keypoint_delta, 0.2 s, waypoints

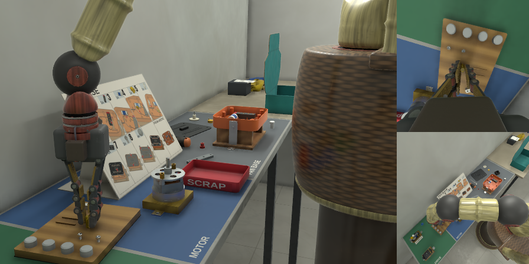R -218 370 718, 0 100 0, -100 0 1, 11. Base. Camera 414, 0 27 96, 100 0 0

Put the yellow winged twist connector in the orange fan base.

R502468504494499500503499500 B500499500
